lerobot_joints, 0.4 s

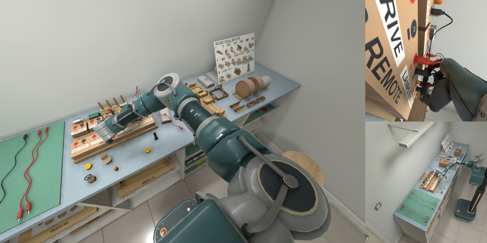R joints 84 10 -117 76 34 -101 61, 630 -121 876, -1 -85 -52, 100 -5 7, 1, tips 17 34 106, 24 55 109, 7 45 63, -10 43 57, -22 42 51. Torso joints 682. Base. Head -36 52. Camera 116 -46 1397, 50 -36 -79, -58 -81 0
{"j1.pos": 84.2, "j2.pos": 10.1, "j3.pos": -117.2, "j4.pos": 76.3, "j5.pos": 33.7, "j6.pos": -101.3, "j7.pos": 61.0, "grip.pos": 1, "thumb_x.pos": 16.8, "thumb_y.pos": 34.3, "thumb_z.pos": 106.5, "index_x.pos": 23.5, "index_y.pos": 55.1, "index_z.pos": 108.7, "middle_x.pos": 6.7, "middle_y.pos": 44.6, "middle_z.pos": 63.4, "ring_x.pos": -10.2, "ring_y.pos": 42.6, "ring_z.pos": 56.6, "little_x.pos": -21.8, "little_y.pos": 41.7, "little_z.pos": 51.2, "t1.pos": 681.9, "forward.pos": 0.0, "left.pos": 0.0, "turn_left.pos": 0.0, "pan.pos": -35.6, "tilt.pos": 51.6}

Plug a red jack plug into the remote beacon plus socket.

{"j1.pos": 83.6, "j2.pos": 10.4, "j3.pos": -117.5, "j4.pos": 76.6, "j5.pos": 33.4, "j6.pos": -101.3, "j7.pos": 61.4, "grip.pos": 0, "thumb_x.pos": 20.7, "thumb_y.pos": 56.8, "thumb_z.pos": 92.3, "index_x.pos": 24.1, "index_y.pos": 32.7, "index_z.pos": 91.8, "middle_x.pos": 6.7, "middle_y.pos": 44.6, "middle_z.pos": 63.0, "ring_x.pos": -10.2, "ring_y.pos": 43.6, "ring_z.pos": 56.5, "little_x.pos": -21.6, "little_y.pos": 41.7, "little_z.pos": 50.5, "t1.pos": 681.8, "forward.pos": 0.0, "left.pos": 0.1, "turn_left.pos": 0.0, "pan.pos": -35.6, "tilt.pos": 51.7}
